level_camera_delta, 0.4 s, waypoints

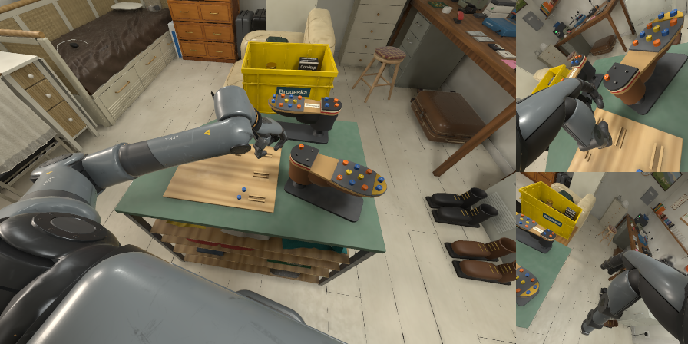R 477 86 229, 0 100 0, 36 0 93, 96, tips 17 -13 122, 29 106 123, 6 107 125, -18 107 121. L 34 446 419, -1 100 1, -75 0 -66, 13, tips 17 -25 107, 26 -67 109, 6 -44 75, -13 -41 66. Base. Head 21 53. Camera 1367, 0 79 61, 100 0 0

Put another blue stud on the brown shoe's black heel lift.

R500500500500500500500 L421604476499513501501t500500500i501500500m500500500r500499500 B500500500
